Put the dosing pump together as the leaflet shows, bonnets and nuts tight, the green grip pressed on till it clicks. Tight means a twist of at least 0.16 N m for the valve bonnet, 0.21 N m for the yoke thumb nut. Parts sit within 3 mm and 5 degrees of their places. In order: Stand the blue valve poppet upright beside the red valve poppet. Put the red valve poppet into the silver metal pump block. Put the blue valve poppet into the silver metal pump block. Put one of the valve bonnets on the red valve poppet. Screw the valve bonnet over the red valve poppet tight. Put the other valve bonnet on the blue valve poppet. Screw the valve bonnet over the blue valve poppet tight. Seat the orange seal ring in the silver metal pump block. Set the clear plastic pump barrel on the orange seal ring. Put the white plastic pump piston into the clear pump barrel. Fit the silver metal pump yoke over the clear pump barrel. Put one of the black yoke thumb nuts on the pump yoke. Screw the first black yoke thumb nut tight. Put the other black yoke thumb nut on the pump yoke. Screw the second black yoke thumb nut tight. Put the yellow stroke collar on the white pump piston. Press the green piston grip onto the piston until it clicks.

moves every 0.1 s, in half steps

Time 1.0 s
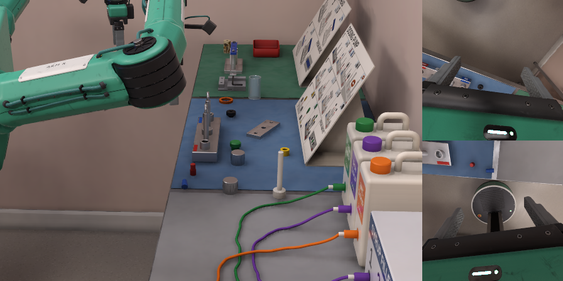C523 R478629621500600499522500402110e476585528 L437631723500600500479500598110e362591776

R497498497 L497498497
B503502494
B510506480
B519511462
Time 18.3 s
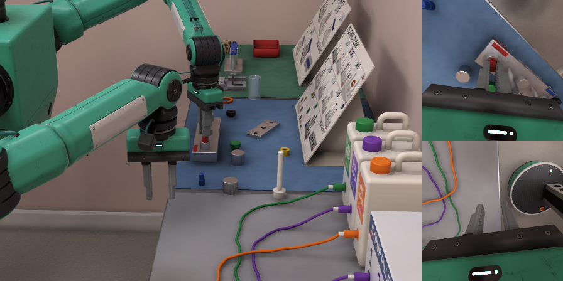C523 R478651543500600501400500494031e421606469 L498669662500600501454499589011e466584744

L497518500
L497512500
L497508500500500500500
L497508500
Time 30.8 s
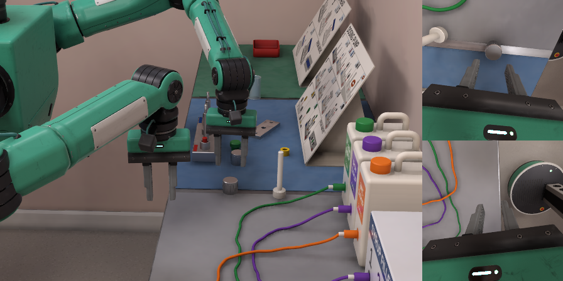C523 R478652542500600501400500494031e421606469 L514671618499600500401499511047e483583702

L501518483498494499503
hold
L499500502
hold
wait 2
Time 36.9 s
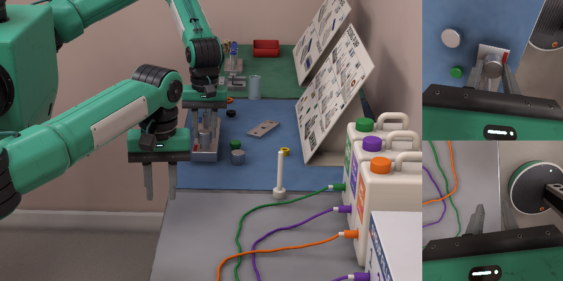C523 R478652543500600501400500494031e421606469 L498671662501600500400501501034e466579742

L497504503502500501500
hold
hold
hold
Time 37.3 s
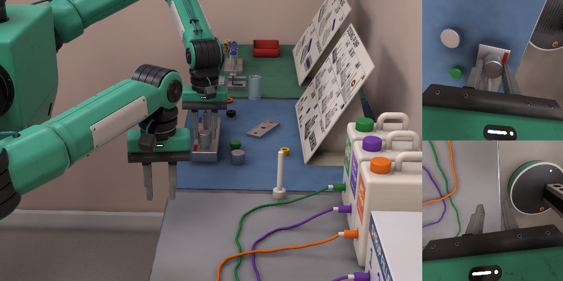C523 R478652542500600501400500494031e421606469 L498671662500600500400500501034e466579742

L496502502500548500500e503504497
L499502502500598500500
L499502502500622500500e503516505
L499502502500622500500
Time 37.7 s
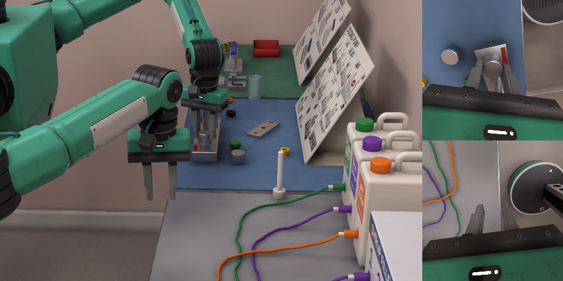C523 R478652542500600501400500494031e421606469 L498671662501600500410500543034e466581743

L497502500500622500500e503516505
L497502500500622500500
L497502500500624500500e503514503
L497502500500622500500
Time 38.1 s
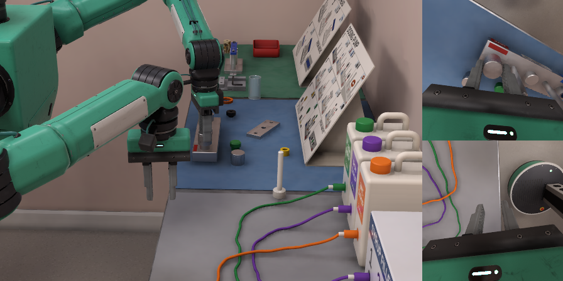C523 R478652543500600501400500494031e421606469 L498671662501600500476500597034e466584744

L497502500500622500500e503514503
L497502500500622500500
L497502500500624500500e502514504
L497502500500624500500
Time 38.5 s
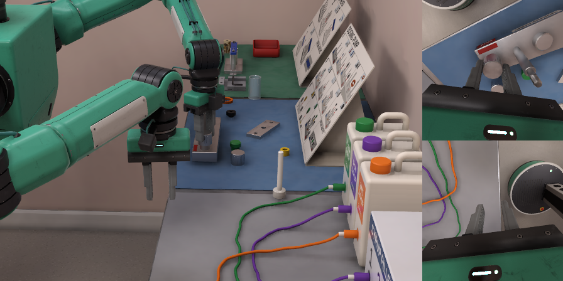C523 R478652543500600501400500494031e421606469 L498671662501600500560499580034e466586745

L497502500500622500500e502512504
L497502500500622500500
L497502500500624500500e503512503
L497502500500624500500
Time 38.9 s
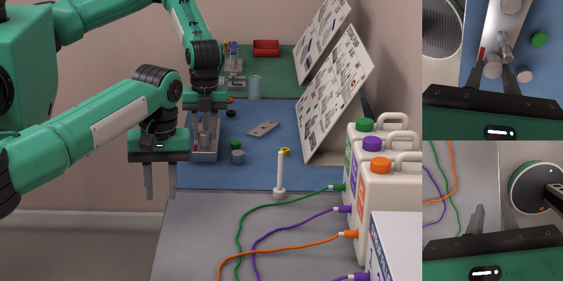C523 R478652543500600501400500494031e421606469 L498672662501600499600499494034e466589746

L497502500500622500500e503510500
L497502500499622502500
L497502500499622502500e502508501
L497502500500624500500
